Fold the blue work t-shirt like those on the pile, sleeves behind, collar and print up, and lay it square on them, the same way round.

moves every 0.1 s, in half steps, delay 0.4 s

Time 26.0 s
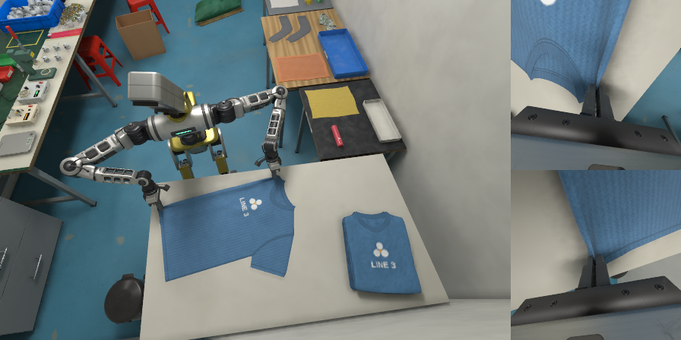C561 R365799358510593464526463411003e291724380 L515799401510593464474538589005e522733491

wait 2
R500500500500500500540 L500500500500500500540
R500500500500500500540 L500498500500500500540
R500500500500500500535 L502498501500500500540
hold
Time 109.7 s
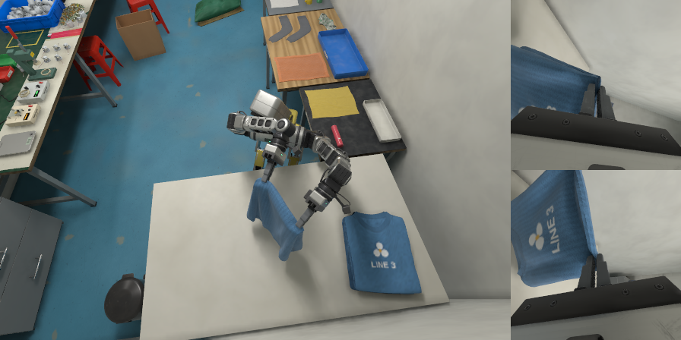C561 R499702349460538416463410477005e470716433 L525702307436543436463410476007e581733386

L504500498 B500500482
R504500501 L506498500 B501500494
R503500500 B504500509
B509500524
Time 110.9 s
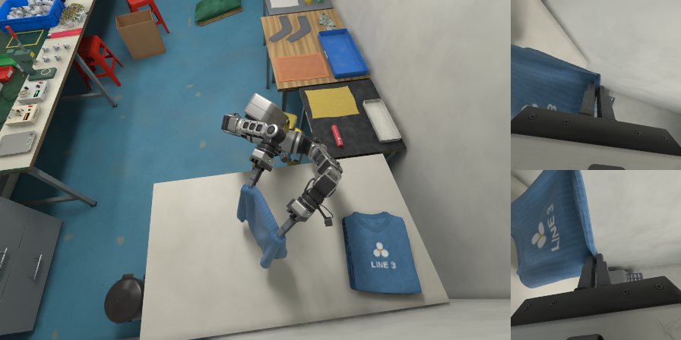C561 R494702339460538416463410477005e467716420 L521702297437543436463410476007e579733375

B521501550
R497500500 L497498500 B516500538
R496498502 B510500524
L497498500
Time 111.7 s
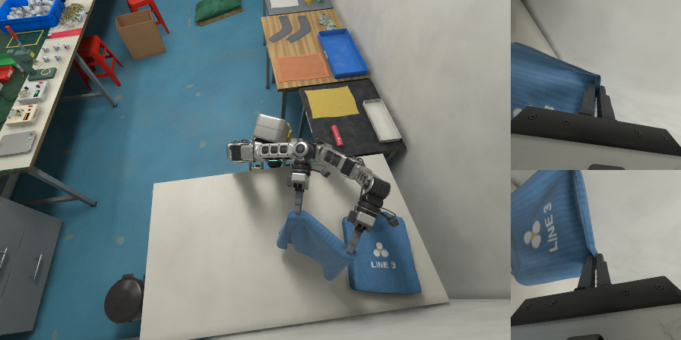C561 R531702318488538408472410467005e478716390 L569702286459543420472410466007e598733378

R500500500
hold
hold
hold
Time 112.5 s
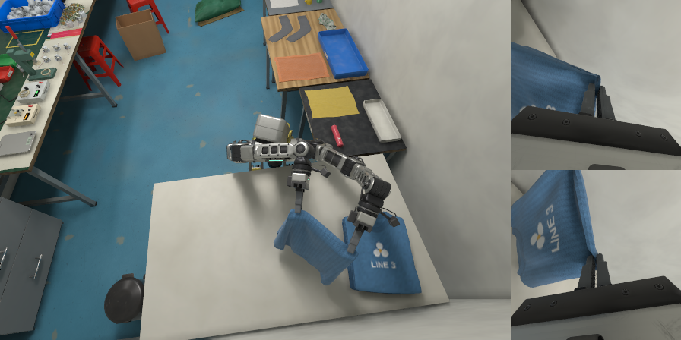C561 R531702318488537408472410467005e478716390 L569702286459543419472410466007e598733378

L504500501 B500500541
R502500501 B500500551
B500500560
R503498503 L502500501 B500500568
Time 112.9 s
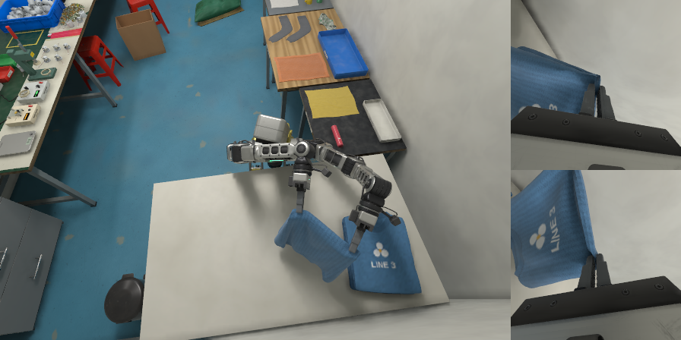C561 R533702319490538408473410466005e479716389 L571702287461543419473410466007e599733380

B500500573
L503498503 B500500576
R500500500 B500500577
B500500576
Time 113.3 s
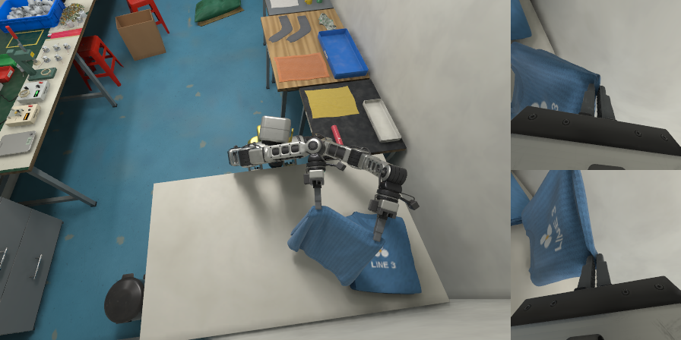C561 R552702322503538407478410463005e488716384 L595702297473543414478410462007e608733393

R500500500500498500500 B500500572
B500500567
L498500499 B500500560
B500500551
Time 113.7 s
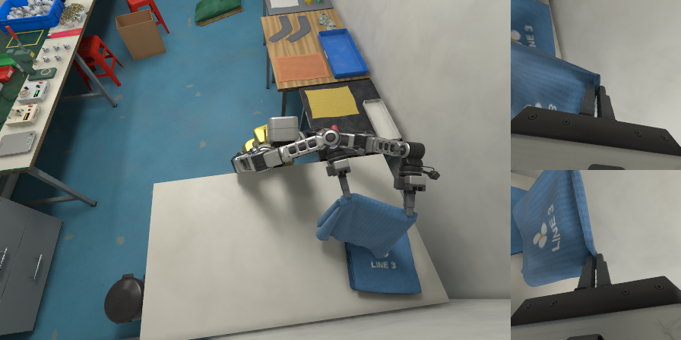C561 R579702334524537411487410459005e502716380 L626702319493543410487410458007e618733415

R498500499 B500500540
L497500497 B500500529
B500500517
R497500497500502500500 L498500496
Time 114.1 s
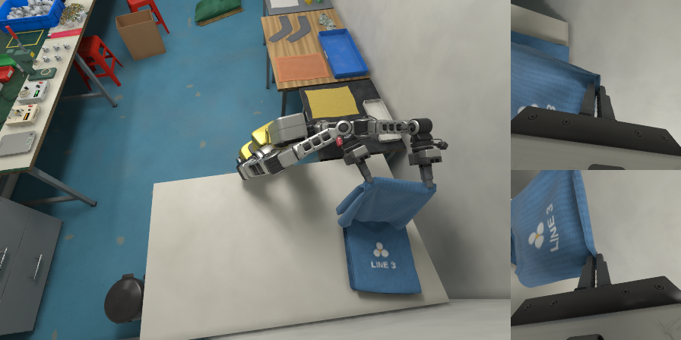C561 R602702350544538419497410457005e518716377 L652702347514543411497410456007e622733440

hold
hold
hold
L500500500
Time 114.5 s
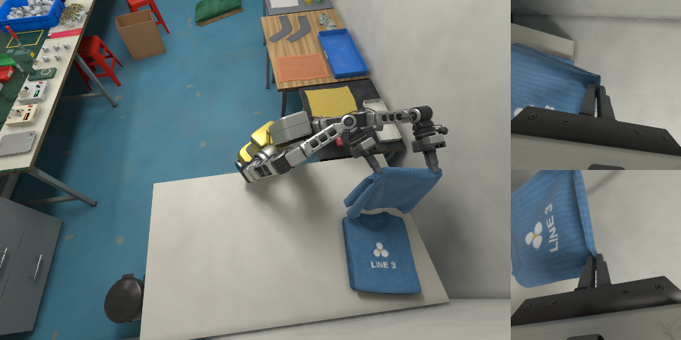C561 R609702357550538422500410457005e522716377 L658702357520543412500410456007e622733446

R500500500
hold
hold
hold
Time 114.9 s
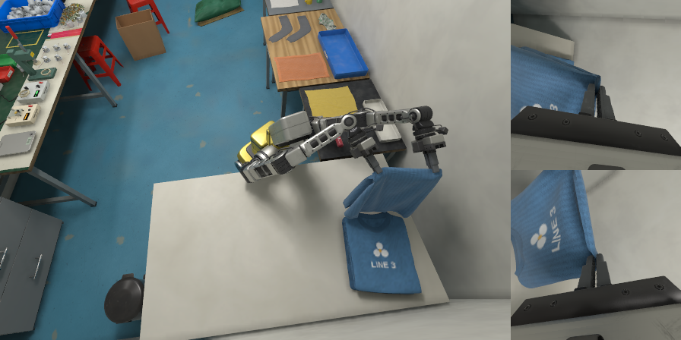C561 R609702356549538422500410457005e522716378 L658702356520543412500410456007e622733445

hold
hold
hold
hold
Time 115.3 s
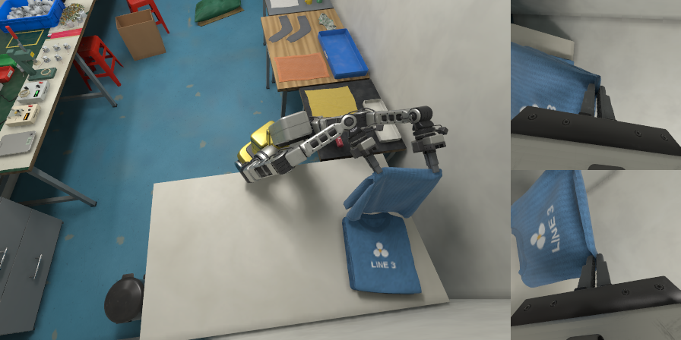C561 R609702357549538422500410457005e522716378 L658702356520543412500410456007e622733445

hold
hold
hold
hold
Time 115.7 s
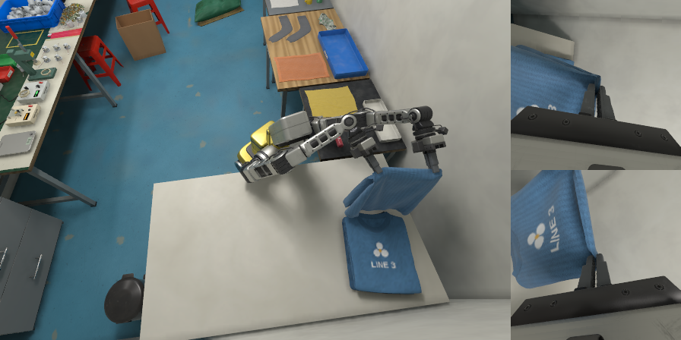C561 R609702357550538422500410457005e522716378 L658702356520543412500410456007e622733445

hold
hold
hold
hold
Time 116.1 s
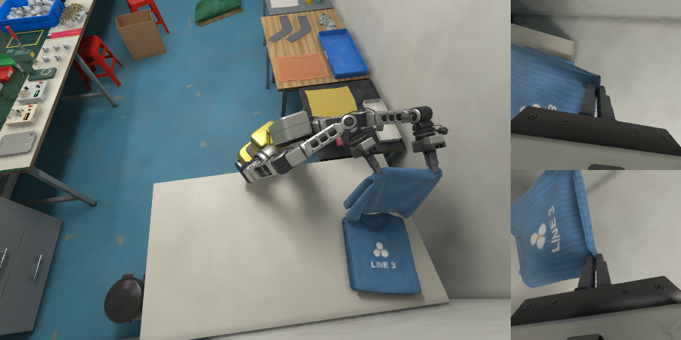C561 R609702356549538422500410457005e522716378 L658702356520543412500410456007e622733445

hold
hold
hold
hold
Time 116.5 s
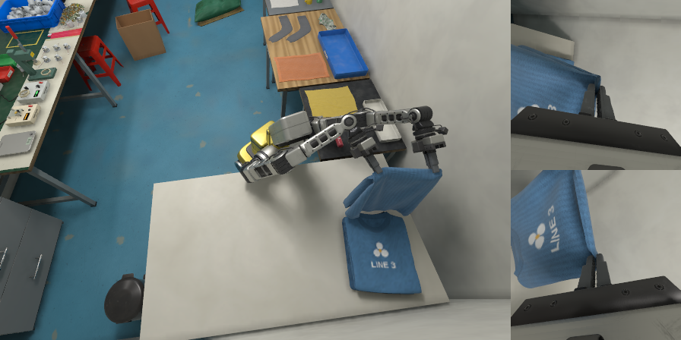C561 R609702356550538422500410457005e522716378 L658702356520543412500410456007e622733445

hold
hold
hold
hold
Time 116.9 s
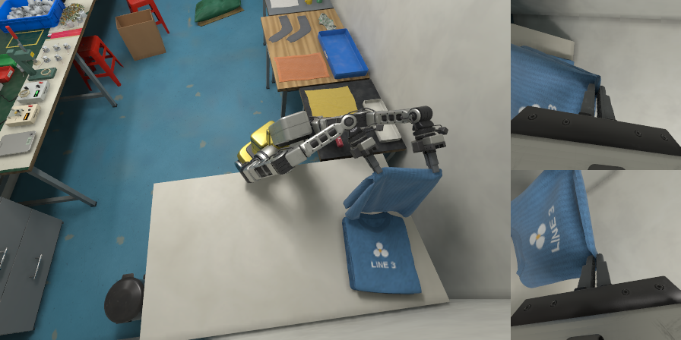C561 R609702356550538422500410457005e522716378 L658702356520543412500410456007e622733445

hold
hold
R498504499 L500504497
R500508497 L501510496
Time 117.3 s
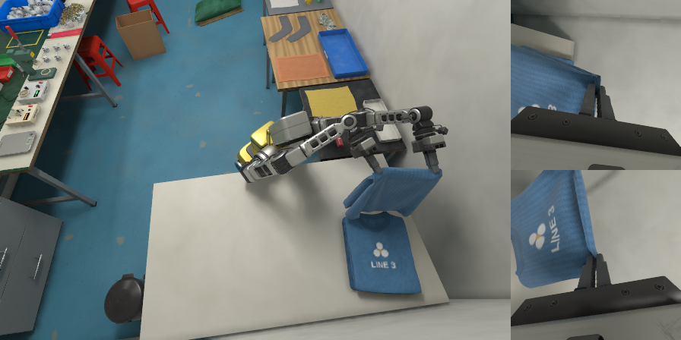C561 R609702356550538422500410457005e522716378 L658702356520543412500410456007e622733445

R501514493 L501516493500502500500
R501520493500502500500 L502520491
R499524489 L501522487
R500526484 L499526483
R502528480502500501500 L499528480
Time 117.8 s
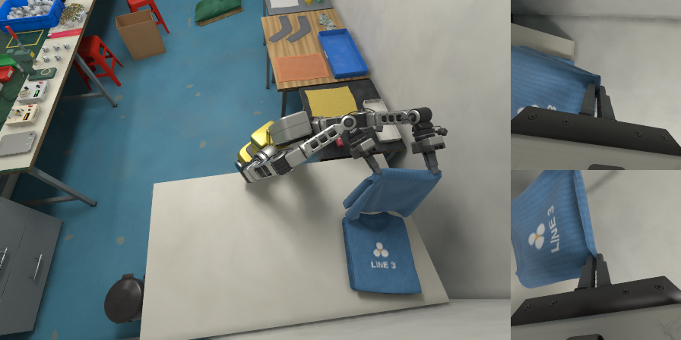C561 R609704356550538422500410457005e521717376 L658704355520543412500410456007e623734446

R500530479 L502528480
R499528477 L501526477
R500526473 L500524473
R501522472 L499524470
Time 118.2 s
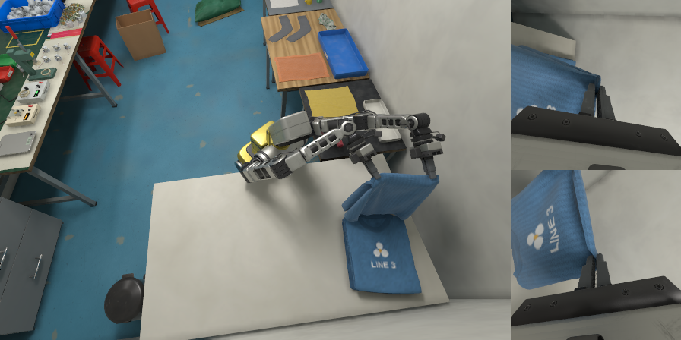C561 R609710352549538421499410456005e520718372 L658710352520543412500410456007e626738446

R499522470 L499524470500498497500
R499524470 L499524470
R499522470 L498522469500498500500
R499520470 L501520469500496500500
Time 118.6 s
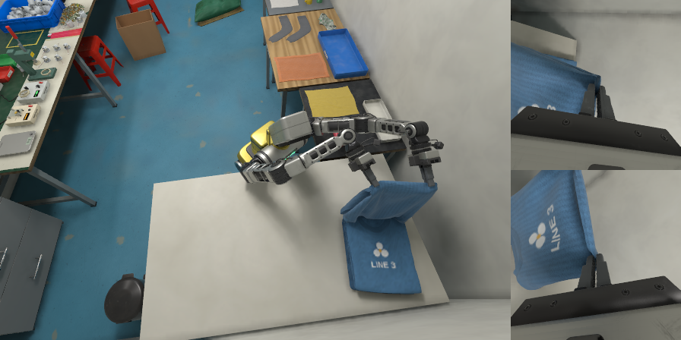C561 R609716347549538421499410456005e519720366 L658716346520543412500410456007e627741444

R498520469 L501522469
R498520469 L501522469500498500500
R499522470 L499520470498498499500
R501520469 L499518470500496497500
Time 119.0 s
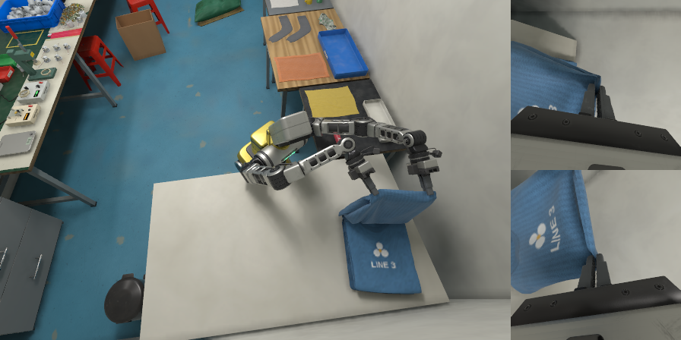C561 R609720340549538421499410456005e517722361 L658720339522543412499410456007e626743440

R501518469 L501520469
R499518467 L499520467500498500500
R499520467 L501520469500496500500
R499518470 L499516470500496497500
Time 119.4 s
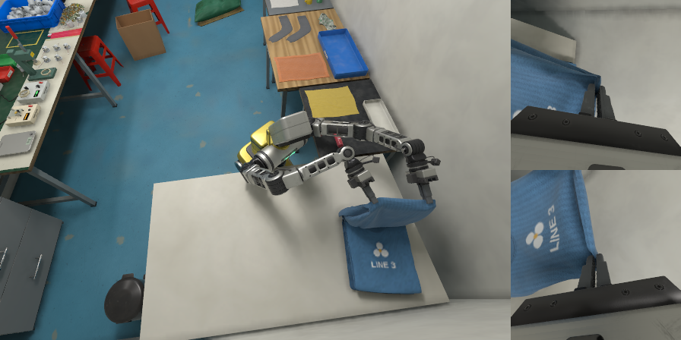C561 R608725334549538421499410456005e515724357 L658725333524542413499410456007e624744435

R498516472 L499514470
R500512476 L501514474500498500500
R500510479 L500512479500498500500
R500508484 L499508486
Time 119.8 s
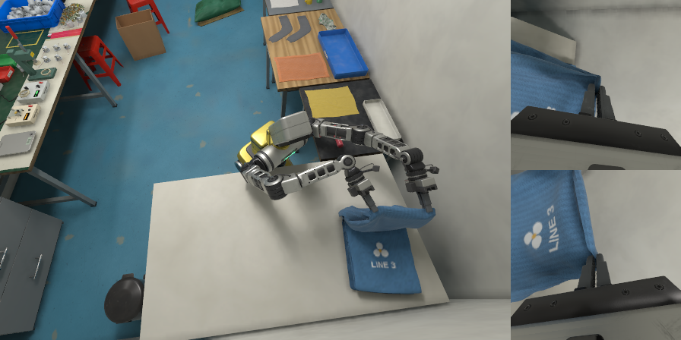C561 R608729327549538421499410456005e514726354 L658729327526542413500410456007e622745431

R499506489 L499506489500498500500
hold
hold
hold
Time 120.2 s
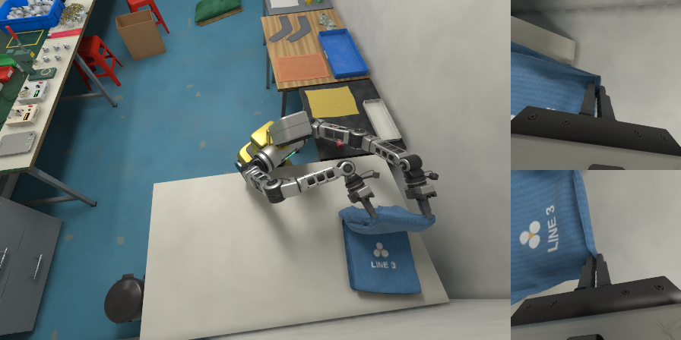C561 R608731322549538421499410456005e513728351 L658731321527542413499410456007e617745426

R500500500
hold
hold
hold
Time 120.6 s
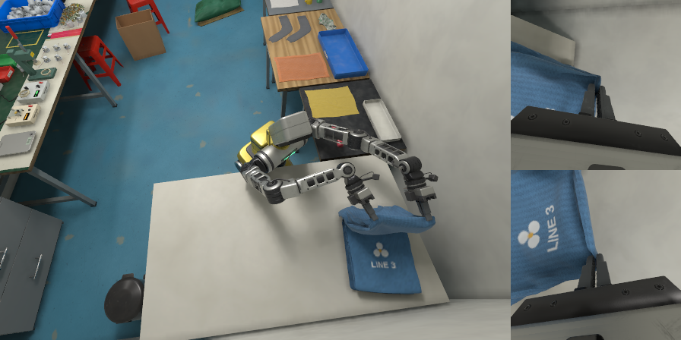C561 R608732321549538421499410456005e513728350 L658732320528542414499410456007e616745424

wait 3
R502500501 L503500503 B500500499
R503500503 B500500498
R505500504 L505500504 B500500495
R505500504500498500500 L506500505500498500500 B500500493
R506500505 L508500509 B500500491
R511498509500496500500 L511500512500496500500 B500500489
R515498513 L515500516500496500500 B500500487
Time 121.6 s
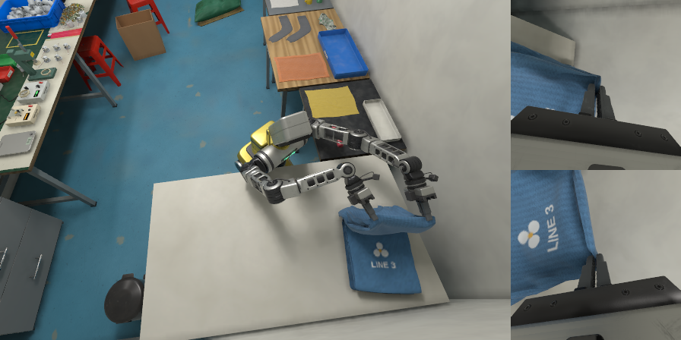C561 R608732321548538421499410456005e513728350 L657732320527542413499410456007e616745424

R516500512500496500500 L517500520500496500500 B500500486
R521500516500496500500 L521500524500496500500 B500500484
R524500518500494500500 L524498527500494500500 B500500482
R525498520498494499500 L526498531500494500500 B500500480
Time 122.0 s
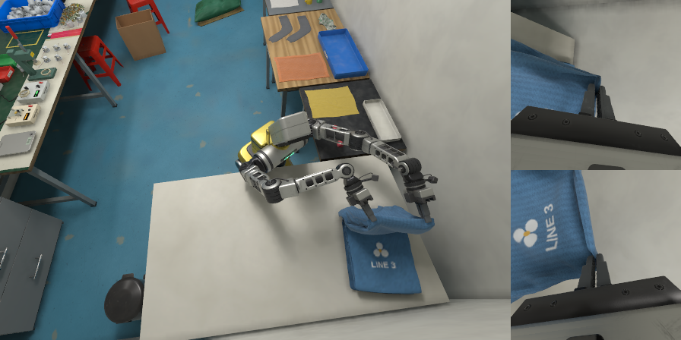C561 R606732320548538421499410456005e511729351 L656732318527542413499410456007e618746424

R527500521498492499500 L528498532500492500500 B500500479
R531500525500492500500 L532500536500492500500 B500500479
R534500525500492500500 L534500540500492500500 B500500478
R537500527499492502500 L537500543500492500500 B500500477
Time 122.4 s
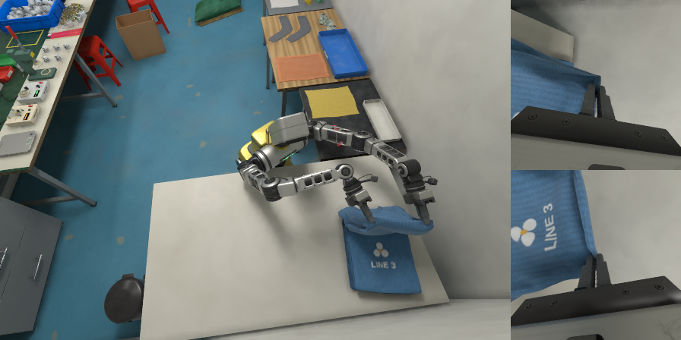C561 R605732319546538420498410456005e510729353 L654732316525542413498410456007e621746423

R536500526500492500500 L537500540500492500500 B500500476
R537500527500490500500 L538500541500490500500 B500500476
R539498529500490500500 L538500544500490500500 B500500476
R540498530500490500500 L540500546500490500500 B500500477
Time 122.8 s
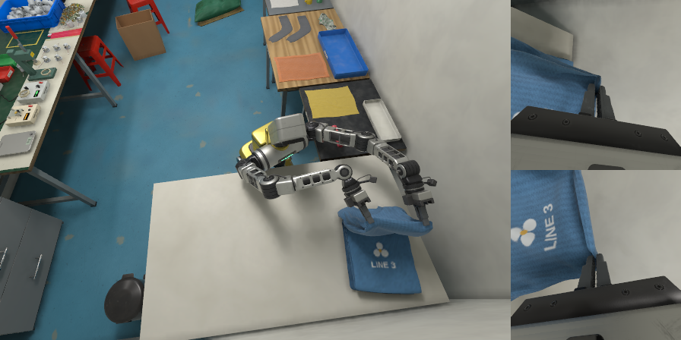C561 R604732318546538419497410456005e509729356 L653732316525542413498410456007e626747423

R540498530500490500500 L543500545500492500500 B500500477
R540500527500490500500 L541500544500492500500 B500500477
R539500529498492499500 L538500544500490500500 B500500478
R537500527498492499500 L537500543500490500500 B500500479
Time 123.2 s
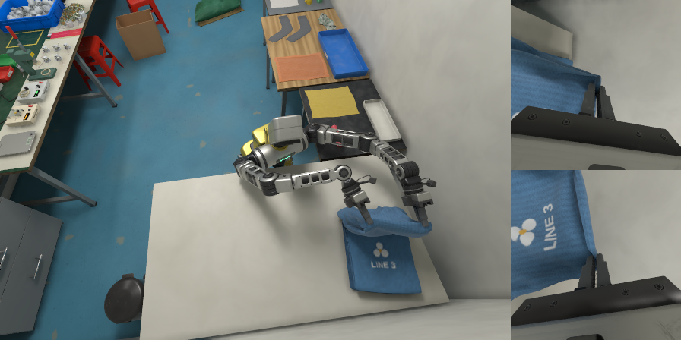C561 R603732318545538419498410456005e509731361 L652732315525542413498410456007e631749422

R537498527500490500500 L538500541500492500500 B500500480
R536500526500490500500 L535500539500492500500 B500500481
R534500525499492502500 L534498537500492500500 B500500483
R531500522499494502500 L532498536500492500500 B500500485
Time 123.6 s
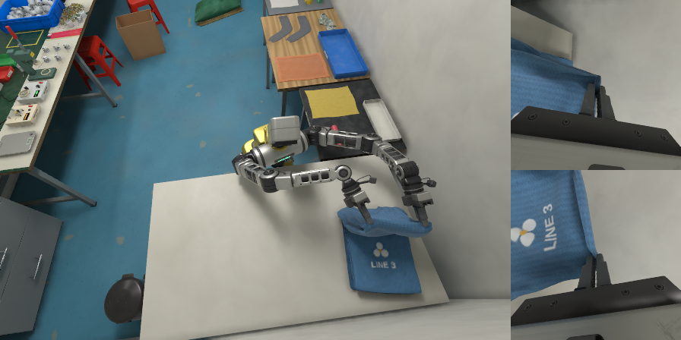C561 R603732318545538419497410456005e509731364 L652732315525542413497410456007e634750422

R528500522500494500500 L532500533500492500500 B500500487
R525500520500494500500 L527500529500494500500 B500500488
R522500517500494500500 L523500525502496501500 B500500490
R519500514500494500500 L520500523502496501500 B500500492
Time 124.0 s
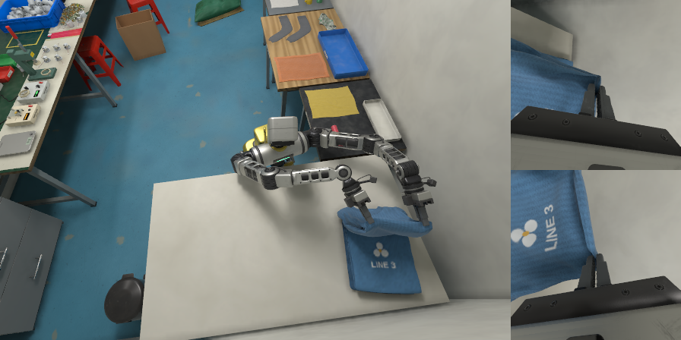C561 R604732318546538420498410456005e510733367 L653732316525542413497410456007e636752422

R518500513 L515498519500496500500 B500500494
R515500510500496500500 L515500516500496500500
R511500509 L512500513499496502500 B500500499
R508500507 L508500509
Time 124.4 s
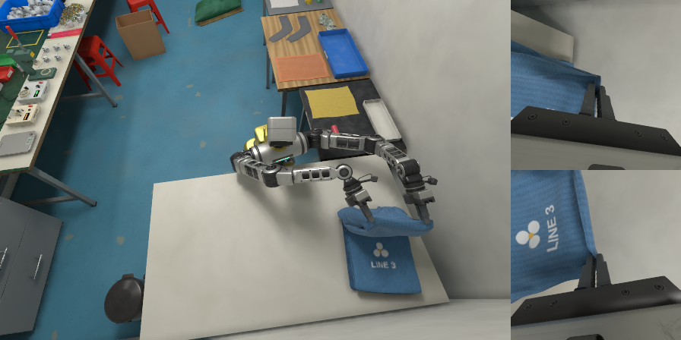C561 R605732319547538420498410456005e511734371 L655732317525542413498410456007e638753422

R506498505 L506500505
R503498503500498500500 L505500504
R502500501
hold
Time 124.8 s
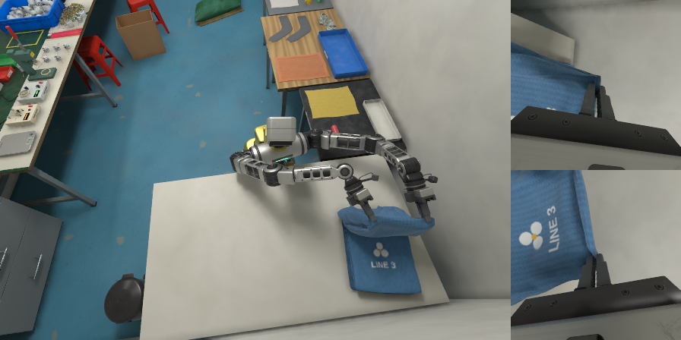C561 R607732320548538421499410456005e513734372 L656732319527542413499410456007e639753424

hold
hold
L500500500
hold
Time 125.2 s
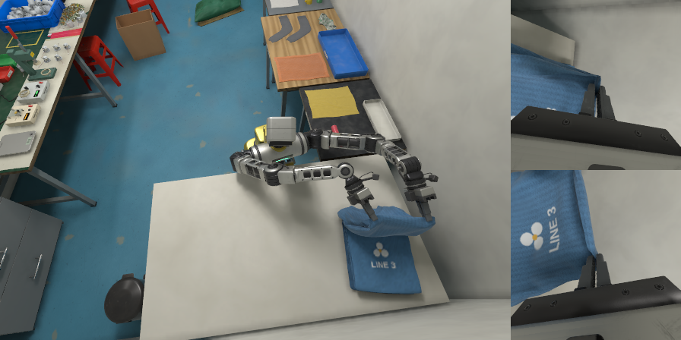C561 R608732321548538421499410456005e513734373 L657732320527542413499410456007e640754424

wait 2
R501500496 L501500496
R501502490 L501502490
R500504484500498500500 L500504484
R499504480498498499500 L500504482498498499500
R500506476498498499500 L501506477
R501508472498498499500 L501508472498498499500
R502510467498498499500 L502510470498498499500
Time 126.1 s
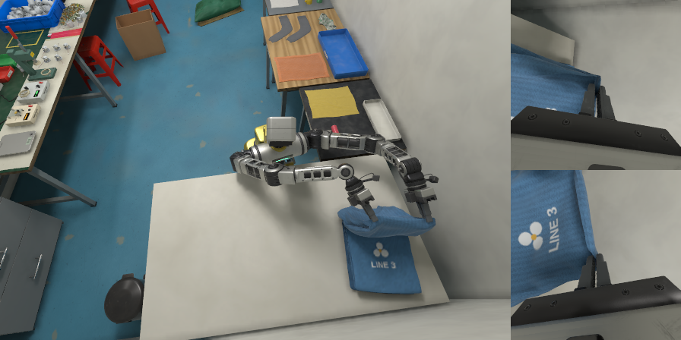C561 R608732320549538421500410456005e514735373 L657732318527542413499410456007e640753423

R501510466498498499500 L501510469498498499500
R501510469498496499500 L502512467
R499510467498496499500 L501512466497498500500
R499512467 L501512469497496500500
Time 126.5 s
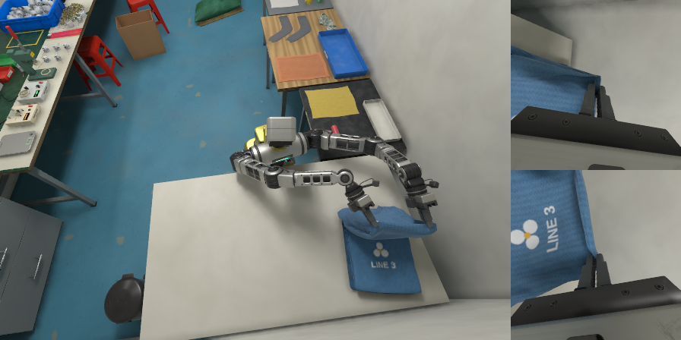C561 R608734313550537422499410457005e514737370 L657734312528541413499410457007e637753419

R501514469498498499500 L501512469
R499512470 L501514469498498499500
R498512472498498499500 L498514472
R501512477497496500500 L499512477
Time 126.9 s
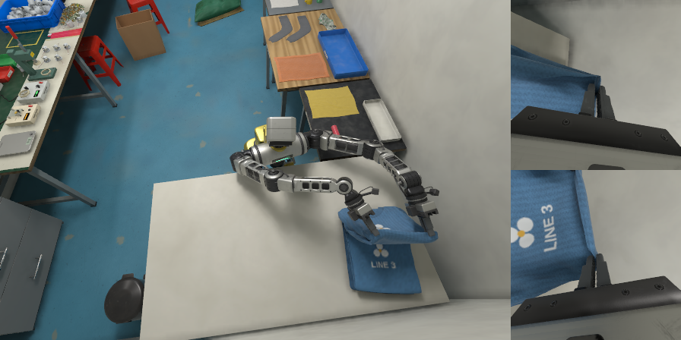C561 R608736307552536423499409458005e514740368 L657736306530540413499409458007e635754415

R499510480 L500510482
R499508486498498499500 L500508484
R499504489 L501504490
L500500494
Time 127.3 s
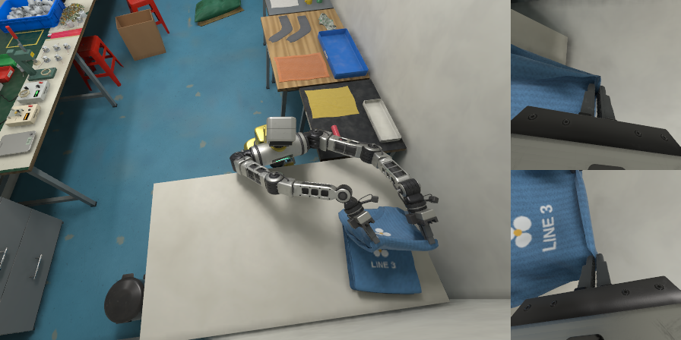C561 R608739300554535423499409459005e514743367 L657739300531539413499409459007e632754410

hold
L500500500
hold
R500500500
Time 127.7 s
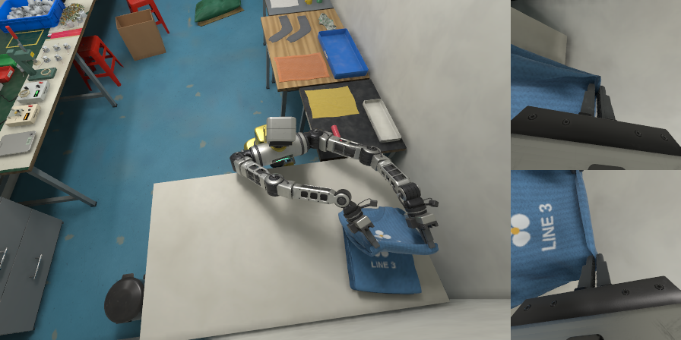C561 R608741297555534423499409459005e514744365 L657741297531539413499409459007e630754407

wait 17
R501502493 L501502493497498500500
R500504484498500499500 L502504483
R502508480498498499500 L502508480497498500500
R500506479497498500500 L502506480
R502504480497498500500 L503506481
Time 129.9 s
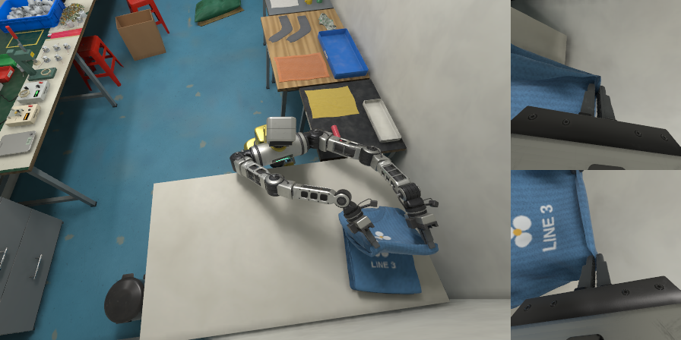C561 R608741297555534423499409459005e514745365 L657741297531539413499409459007e630754407

R502506480498498499500 L502506480497498500500
R503506481498498499500 L502506480496498499500
R503506481497498500500 L502506480
R500506482496498499500 L502504480
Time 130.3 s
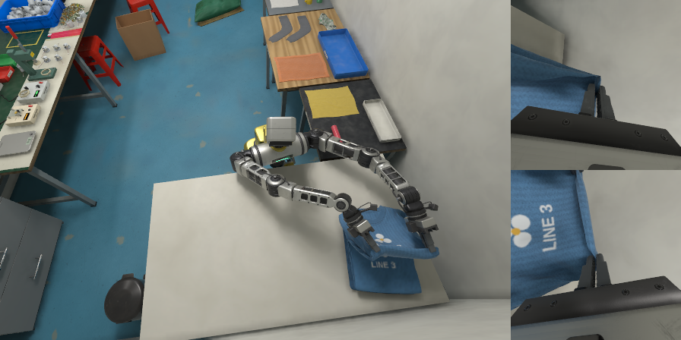C561 R608742293556533424499408460005e516747366 L658742293532537413500408461007e628755404

R499506483 L500504482497498500500
R496504489 L501504487
L503502497
R498498499
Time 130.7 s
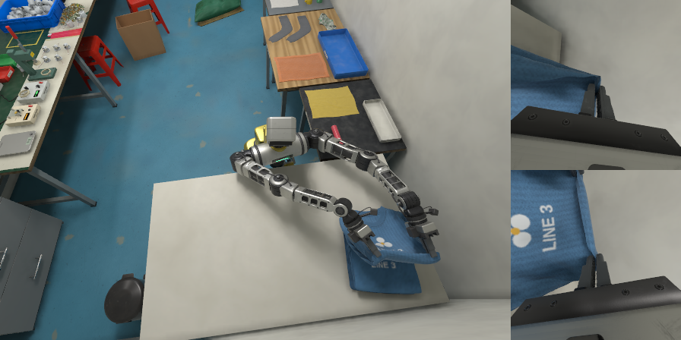C561 R608743289557531424500408462005e520750368 L658743289533536412500407462007e624755400

hold
hold
hold
hold
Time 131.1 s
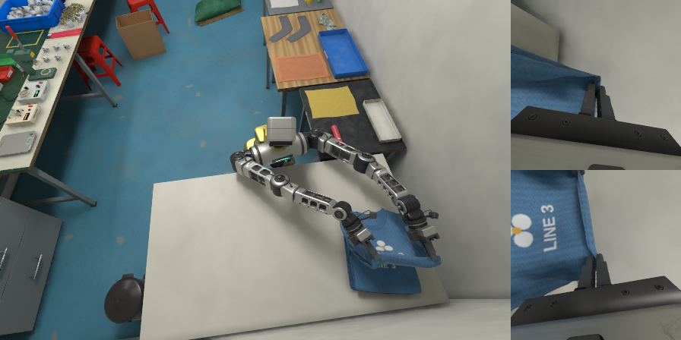C561 R608744287557530424499407463005e521751368 L658744286533535412500407463007e622755397

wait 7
R500504497 L500504497501500498500
R501508496500498500500 L500510494
R502514491 L499516492
R502520489500498500500 L499520492
R502526489 L499526489500502500500
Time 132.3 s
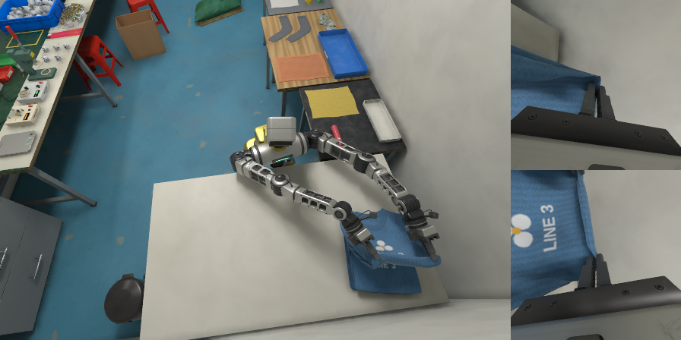C561 R608744287557530424499407463005e521751368 L658744286533535412500407463007e622755398

R500530484498498499500 L499532486
R500532484500496497500 L500534484
R500536484501496498500 L500534484
R500536484500496500500 L500536484
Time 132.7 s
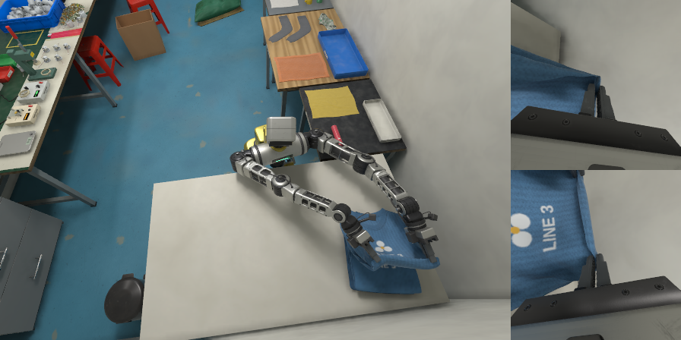C561 R609747285558530425500407463005e522753368 L658747285533535412499407463007e621756397

R500536484 L500536484
R498534485500498500500 L500538484
R499536486 L499534486
R499534486501498498500 L499534486
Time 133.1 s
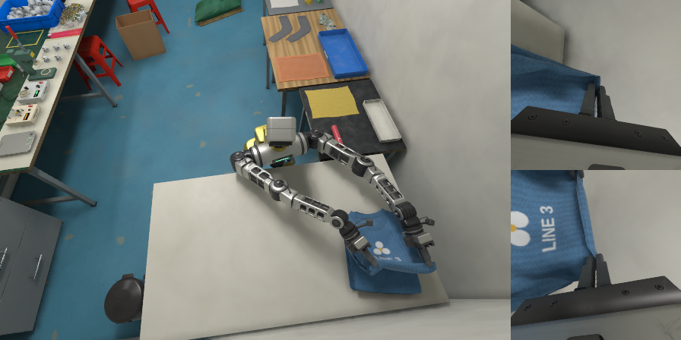C561 R608754282560530426499407462005e519756364 L658754281533535412499407462007e621759395

R501532487 L501532487
R499526489498498499500 L499528489
R499524492 L499524492
R499518492 L501518493
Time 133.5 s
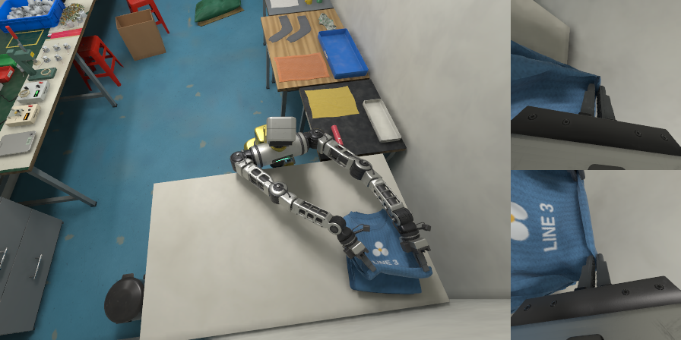C561 R608763278562530427500407462005e519761362 L658763278533535412499407463007e618764392

R501512496 L501512496
R501506498 L500506497
hold
hold
